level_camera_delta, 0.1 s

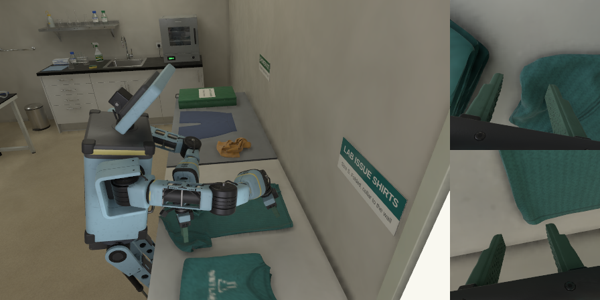R 209 922 1021, 42 91 3, -10 1 100, 51. L -208 957 906, 3 95 -30, -31 29 90, 53. Base. Camera 1042, -2 50 87, 100 3 0

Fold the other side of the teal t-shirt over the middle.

R527526507501500490500 L502513497501502499497
